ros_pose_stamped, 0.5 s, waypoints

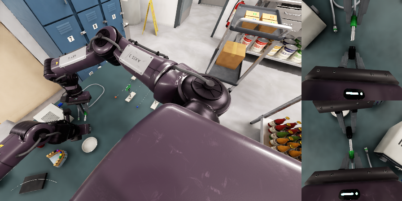R 571 -129 47, -24 28 -93, 75 66 0, 15. L 504 -58 16, 25 -29 -93, -75 -66 1, 21. Base. Camera 93 -62 611, 28 -48 -83, -86 -51 0
right_pose: {position: {x: 0.5713, y: -0.1291, z: 0.0468}, orientation: {x: -0.405, y: -0.895, z: -0.077, w: 0.171}}
right_gripper: {position: 0.0146}
left_pose: {position: {x: 0.5040, y: -0.0579, z: 0.0159}, orientation: {x: 0.895, y: -0.403, z: 0.174, w: 0.082}}
left_gripper: {position: 0.0209}
base: {forward: 0.0000, left: 0.0000, turn_left: 0.000}

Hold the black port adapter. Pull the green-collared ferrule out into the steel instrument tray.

right_pose: {position: {x: 0.5793, y: -0.1358, z: 0.1323}, orientation: {x: -0.397, y: -0.897, z: -0.120, w: 0.152}}
right_gripper: {position: 0.0000}
left_pose: {position: {x: 0.5036, y: -0.0580, z: 0.0151}, orientation: {x: 0.895, y: -0.403, z: 0.173, w: 0.081}}
left_gripper: {position: 0.0419}
base: {forward: 0.0000, left: 0.0001, turn_left: 0.000}
